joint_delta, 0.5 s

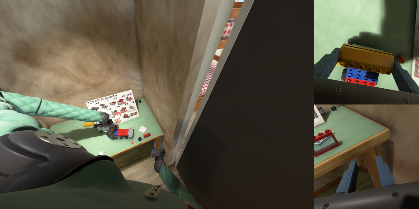R joints 2 12 -64 92 -60 -35 79, 504 210 -7, 82 47 -33, 48 -88 -5, 35. L joints 20 87 -72 111 63 -44 152, 401 619 63, 0 -1 -100, 89 46 0, 95. Torso joints 901. Base. Head 25 45. Camera 130 42 913, 64 30 -71, 42 -91 0

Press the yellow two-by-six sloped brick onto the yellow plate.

R500500500501500500500500 L499500500500499501502515 B500500500 E499500
